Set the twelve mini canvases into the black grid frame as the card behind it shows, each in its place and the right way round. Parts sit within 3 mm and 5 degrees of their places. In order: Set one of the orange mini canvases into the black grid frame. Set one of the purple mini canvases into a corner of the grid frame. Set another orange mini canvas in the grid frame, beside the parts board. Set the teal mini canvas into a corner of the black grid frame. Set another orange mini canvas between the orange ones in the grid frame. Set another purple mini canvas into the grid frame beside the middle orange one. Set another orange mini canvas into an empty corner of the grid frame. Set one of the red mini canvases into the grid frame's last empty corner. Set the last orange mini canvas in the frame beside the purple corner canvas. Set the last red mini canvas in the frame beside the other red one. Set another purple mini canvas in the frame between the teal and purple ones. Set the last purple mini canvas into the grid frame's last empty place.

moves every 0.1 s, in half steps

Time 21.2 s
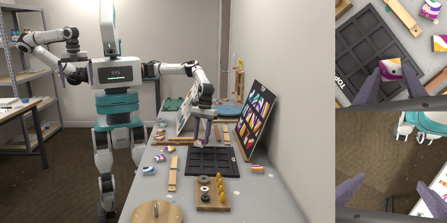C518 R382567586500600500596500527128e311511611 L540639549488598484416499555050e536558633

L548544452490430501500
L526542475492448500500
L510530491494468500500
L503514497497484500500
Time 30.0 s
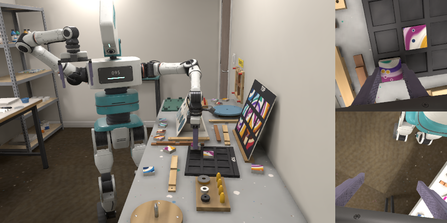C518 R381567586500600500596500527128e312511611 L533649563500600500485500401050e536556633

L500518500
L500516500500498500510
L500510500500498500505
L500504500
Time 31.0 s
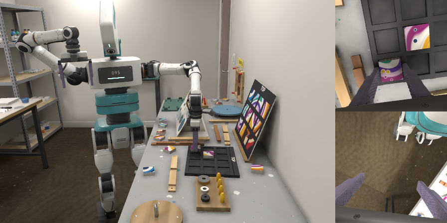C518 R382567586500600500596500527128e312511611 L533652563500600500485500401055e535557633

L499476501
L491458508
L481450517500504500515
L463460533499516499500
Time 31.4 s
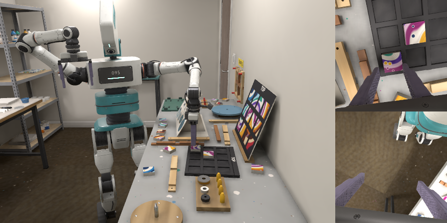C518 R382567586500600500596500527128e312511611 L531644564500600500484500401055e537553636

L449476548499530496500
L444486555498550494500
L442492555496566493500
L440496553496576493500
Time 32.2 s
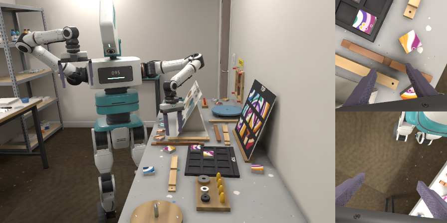C518 R381567586500600500596500527128e312511611 L506640587506599488410500457070e545549652

L437500553490580498500
L436502552490580501500
L436504552490578501500
L438506550491576502500
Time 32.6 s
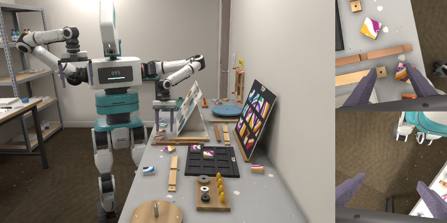C518 R382567586500600500596500527128e312511611 L492640598497598479401500516070e548552660

L443510548493570504500
L463516530496552504500
L482518513497534503500
L496512504499516501500
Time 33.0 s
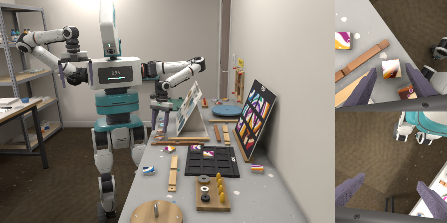C518 R382567586500600500596500527128e312511611 L484644605486597478417500555070e549555664

hold
L500500500
hold
L500502500500500500500
L500514500
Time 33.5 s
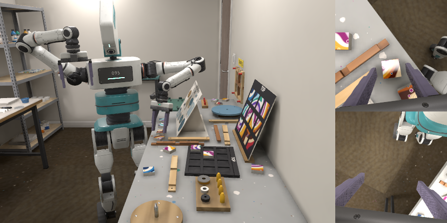C518 R382567586500600500596500527128e312511611 L484644606486597478417500555070e549556665

L501528499500502500500
L501538499
L501538501500500500475e500526494
L501528501
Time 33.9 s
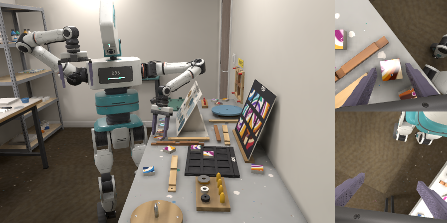C518 R381567586500600500596500527128e312511611 L484651605486597479417500556070e549559663

L500516500
L500508500
hold
L500500500
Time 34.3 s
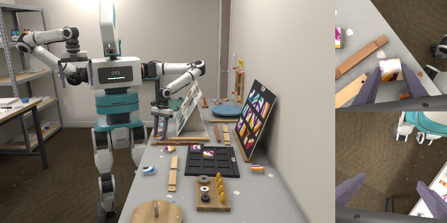C518 R381567586500600500596500527128e312511611 L484654606486597479417500556050e549561663

hold
hold
L500500500500500500494
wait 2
L500488500
L501474499
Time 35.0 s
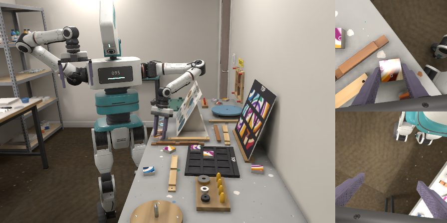C518 R382567586500600500596500527128e312511611 L484652606486597479417500556050e549560663

L506454495
L514440485500498500500
L539446463500488500500
L567460440501474501500
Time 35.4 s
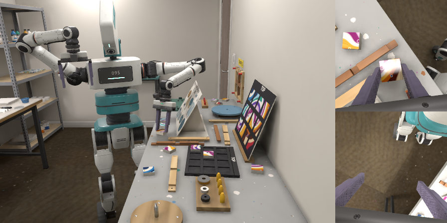C518 R381567587500600500596500527128e312511611 L490641600487597478414500550050e550557667

L582476430501452501500e499486499
L586488426500434500500e494488478
L591496427500424497500e495490473
L593500430500420497500e493490468
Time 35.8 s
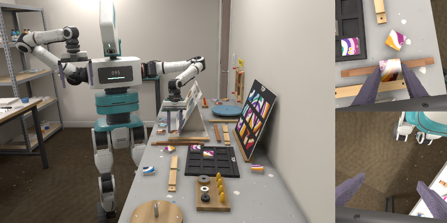C518 R381568586500600500596500527128e312511611 L509638584498597475400499503050e549555664

L597500438500420497500
L601500445499422499500
L606502457499422499500
L608502465499420499500
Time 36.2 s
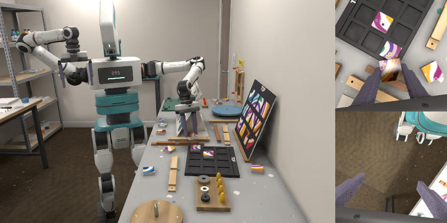C518 R382567586500600500596500527128e312511612 L529638574511597478412499452050e547554657

L611500474500420497500
L612500478500422497500e487494464
L611500484500422497500
L608500486499422499500
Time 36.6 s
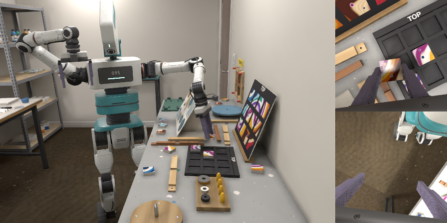C518 R381567586500600500596500527128e312511612 L556638569523597490462500408050e544554649

L597500491500424500500
L581500495501428499500
L555500496500446497500
L533500498500468497500
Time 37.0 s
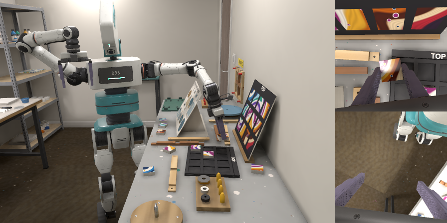C518 R382567586500600500596500527128e312511612 L571638567525597502507500400050e540557639

L516500499499486499500
hold
L501500499500500500500
hold
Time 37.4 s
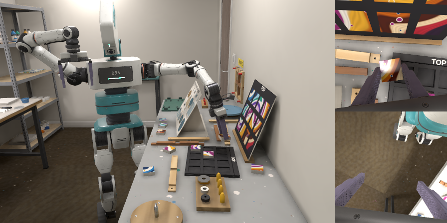C518 R382567586500600500596500527128e312511612 L572638567525597503511500401050e539558637

hold
B500500499
B503500490
B510500473
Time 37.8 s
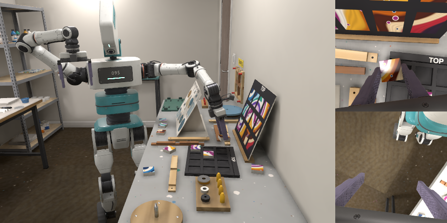C518 R380567587500600500597500525128e311511612 L570638563525597502509500400050e538558636

L497500497 B517499456
B521499444
R496502498 L496500496 B522499440
B521499443
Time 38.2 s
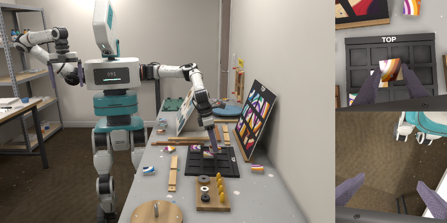C518 R367567584500600500600500508128e304511620 L550638529525597498492500400050e532558608

B517499454
B511499470
R503498500 L504500504
R504498502 L505498506
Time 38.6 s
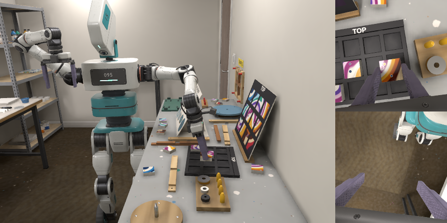C518 R361567583500600500600500501128e300511626 L540638515526597496485500401050e526558591

hold
hold
hold
L499500499
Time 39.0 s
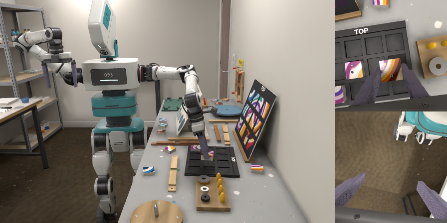C518 R362567584500600500600500501128e301511626 L541638516525597496485500401050e527558592

hold
hold
hold
L503500489
L507504478
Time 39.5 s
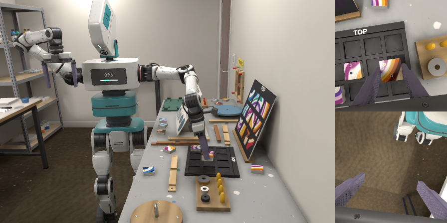C518 R362567584500600500600500501128e301511626 L541638515525597496485500401050e526558591

L507526475
L507546481
L503546489
L502530496
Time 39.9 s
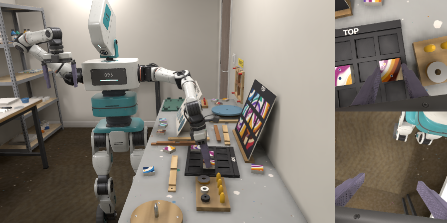C518 R362567584500600500600500501128e301511626 L542646511525597496485500401050e520564587

L501514499
hold
hold
hold
L500506500
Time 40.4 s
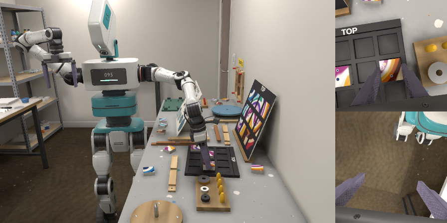C518 R362567584500600500600500501128e301511626 L542648511525597496485500401050e520565586

L499510499
L499516499501500499500
L500518500501500499510
L500514500500500500505
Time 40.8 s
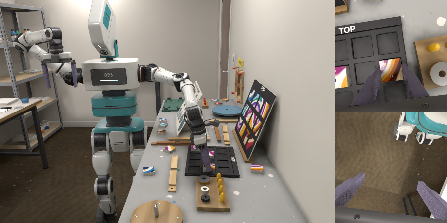C518 R362567584500600500600500501128e301511626 L542651511526597497485501401050e518567585

L500508500
hold
hold
hold
hold
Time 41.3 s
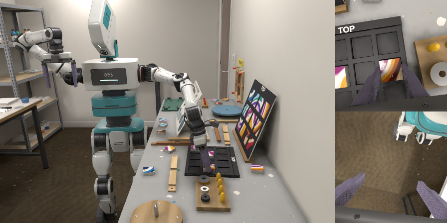C518 R362567584500600500600500501128e301511626 L542651511526597496485500401050e518567585

hold
hold
hold
L500488500
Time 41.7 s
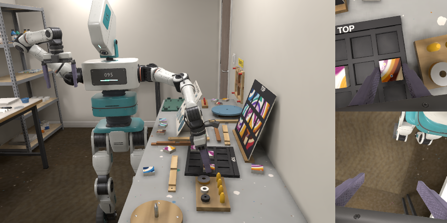C518 R362567584500600500600500501128e301511626 L542652511525597497485500401055e518567585

L500474500
L494454500
L480438499500498500515
L448440501501494504500
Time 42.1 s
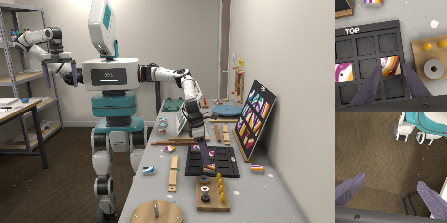C518 R362567584500600500600500501128e301511626 L539641510525597497486500401055e520562586

L416452505501492507500
L398470505501492510500
L391486504502490511500
L388496503502490511500
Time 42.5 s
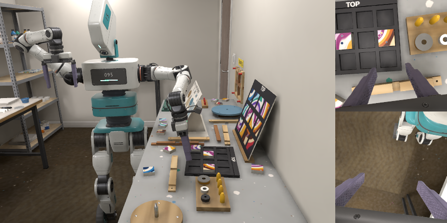C518 R362567584500600500600500501128e301511626 L520635511519598498492500400070e518557586

L388498503501490510500
L389500505501490510500e470490481
L388504503502490511500
L389508502501490510500
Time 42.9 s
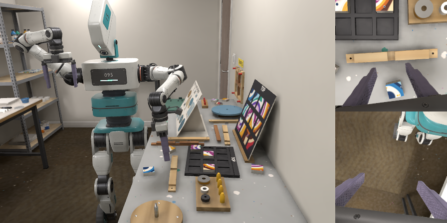C518 R362567584500600500600500501128e301511626 L492635512511599500501500400070e512556582

L392516502499490511500
L411528502499490511500
L433538503499490511500
L463536501499490511500
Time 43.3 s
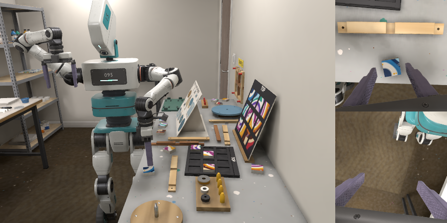C518 R362567584500600500600500501128e301511626 L475642513504600501509500400070e506559579

L484528501500492508500
L499514499500496506500
hold
hold
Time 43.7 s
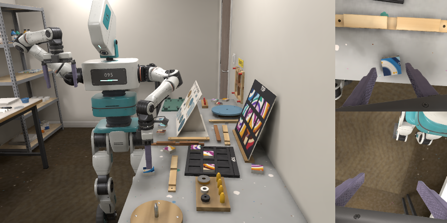C518 R362567584500600500600500501128e301511626 L474645513500600501511501401070e506561579

hold
L497514500
L496528498499500501500
L497538500
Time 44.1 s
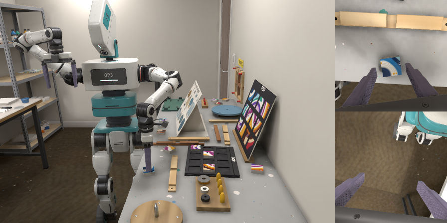C518 R362567584500600500600500501128e301511626 L473648513500600500511500401070e506563578

L500540500499502499475
L500530500
L500516500500500500500
L500506500
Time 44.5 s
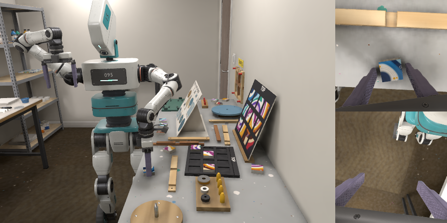C518 R362567584500600500600500501128e301511626 L473654513500600500511500401060e505566578

L500502500
hold
hold
L500500500500500500494
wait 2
L500490500
L500476500
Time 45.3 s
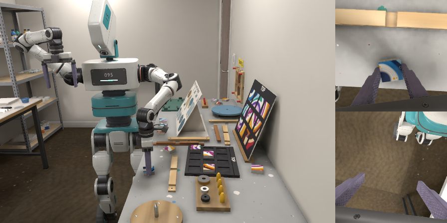C518 R362567584500600500600500501128e301511626 L473653513500600500511500401050e505566578

L507452502
L519438510500502500500
L547442523500512500500
L577458538501526501500
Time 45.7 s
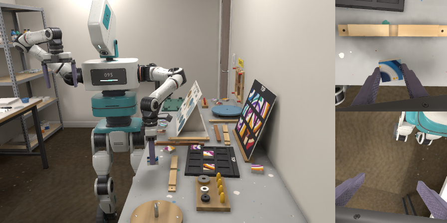C518 R361567584500600500600500501128e301511626 L481641516500600499504499400050e512559581

L592476546501540501500
L596488548500548500500
L598494547500552500500
L599498548501552499500e560494562
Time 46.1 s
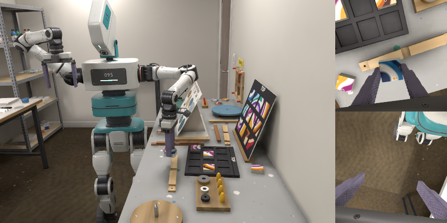C518 R362567584500600500600500501128e301511626 L499638525499600499473499404050e528558594

L598500550501554499500
L596500548500554500500
L599502548500554500500
L599500548500552500500
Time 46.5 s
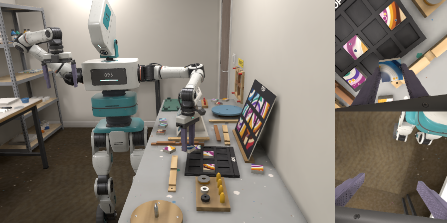C518 R362567584500600500600500501128e300511626 L521639536499600499437499422050e540558608

L598500547501552499500
L598500547500554497500
L598502547499554499500
L598502550500554500500
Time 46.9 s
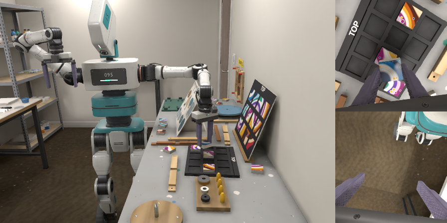C518 R362567584500600500600500501128e300511626 L545639547499600500410499457050e546560621

L598508550501554499500
L594516545501554499500
L579528537499554499500
L559536528499552499500
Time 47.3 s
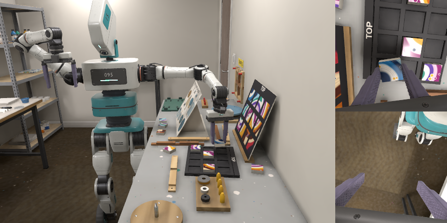C518 R362567584500600500600500501128e301511626 L563643557499600500400499496050e549562629

L533534516499542499500
L510526505500530500500
L500514500500516500500
hold
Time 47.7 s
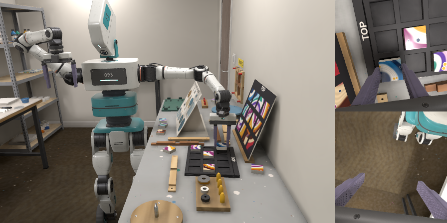C518 R362567584500600500600500501128e301511626 L566648558499600500401499514050e549564629

hold
hold
L501506499500500497500
L501512499
L500518500e500496494
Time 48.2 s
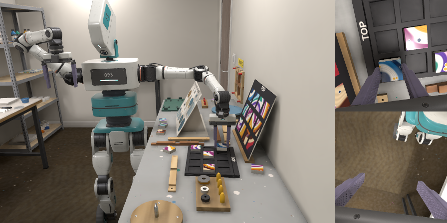C518 R362567584500600500600500501128e301511626 L566649558501600500401501515050e549564629

L500518500500500500510
L501512499500502500505
L500508500
L500508500500500500500
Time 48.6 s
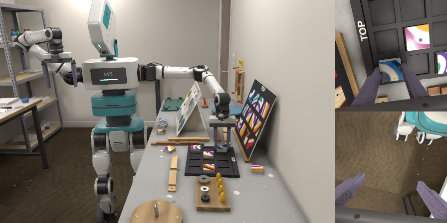C518 R361567584500600500600500501128e300511626 L566651558501600500401501515050e549564628

hold
hold
hold
hold
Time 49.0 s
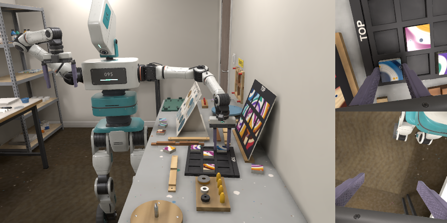C518 R362567584500600500600500501128e300511626 L566652558501600500401501515055e549564628

hold
hold
L500490500
L499476501
L486460502
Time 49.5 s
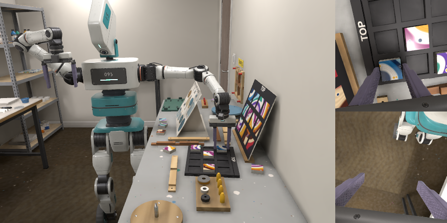C518 R362567584500600500600500501128e300511626 L566651558501600500401501515055e549563629

L469450504500502500515
L439458506500508500500
L413476511500516500500
L400488511501520501500
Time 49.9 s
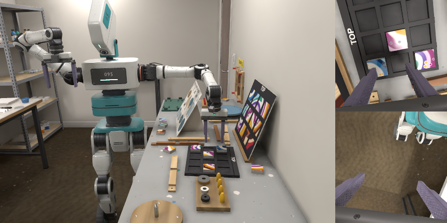C518 R362567584500600500600500501128e300511626 L554642559501600500402501521070e550562634

L399494513501522501500
L399498513501522501500
L399500513501522501500
L397500511501522501500
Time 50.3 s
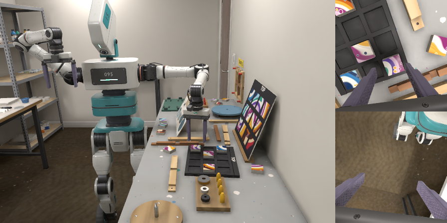C518 R362567584500600500600500501128e300511626 L534641561501600500406501535070e550562634

Re500502500 L397502511501522501500e496492477
L399502513500522503500e491492468
L400502511500522503500e491492465
L409506512501522501500e488494460
